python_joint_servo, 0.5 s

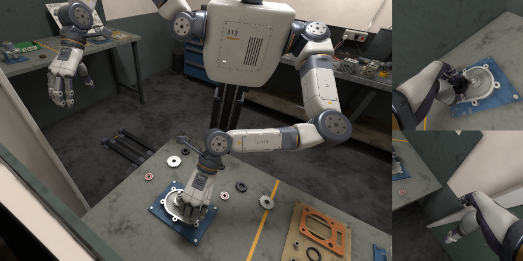R joints 9 138 -44 122 -34 11 156, 389 -489 271, 0 0 -100, 100 0 0, 96, tips 15 -12 123, 21 106 124, 4 106 125, -13 107 122, -28 104 102. L joints 61 10 -86 86 27 -69 67, 566 -84 50, 2 -1 -100, -96 27 -2, 42, tips 15 -18 124, 21 -76 125, 4 -74 125, -12 -69 122, -27 -71 109. Torso joints 779. Base. Camera 843 -54 607, -74 -9 -66, -18 98 7
right.servo_j([0.166, 2.413, -0.763, 2.135, -0.585, 0.195, 2.720])
right.gripper.move(0.096)
right.move_thumb(0.015, -0.012, 0.123)
right.move_index(0.021, 0.106, 0.124)
right.move_middle(0.004, 0.106, 0.125)
right.move_ring(-0.013, 0.107, 0.122)
right.move_little(-0.028, 0.104, 0.102)
left.servo_j([1.069, 0.174, -1.493, 1.496, 0.473, -1.209, 1.173])
left.gripper.move(0.042)
left.move_thumb(0.015, -0.018, 0.124)
left.move_index(0.021, -0.076, 0.125)
left.move_middle(0.004, -0.074, 0.125)
left.move_ring(-0.012, -0.069, 0.122)
left.move_little(-0.027, -0.071, 0.109)
torso.move(0.779)
base.move(0.000, 0.000, 0.000)

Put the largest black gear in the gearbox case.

right.servo_j([0.166, 2.412, -0.766, 2.137, -0.586, 0.193, 2.719])
left.servo_j([1.057, 0.171, -1.503, 1.482, 0.460, -1.193, 1.181])
left.gripper.move(0.027)
left.move_thumb(0.016, -0.032, 0.122)
left.move_index(0.021, -0.066, 0.124)
left.move_middle(0.004, -0.068, 0.123)
